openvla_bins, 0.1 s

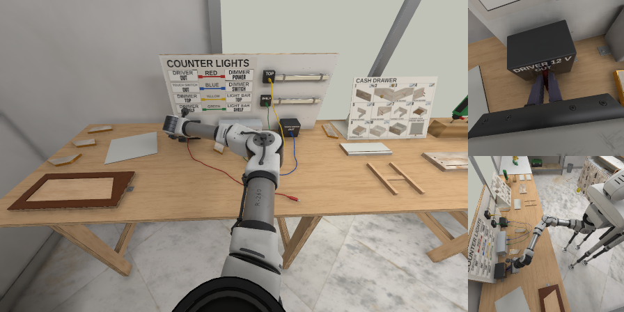R -227 -101 835, -3 4 100, 100 -2 3, 11. Base. Head -4 41. Camera 511, 0 -76 -66

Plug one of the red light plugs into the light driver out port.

128 128 128 128 128 128 59 128 128 128 128 128
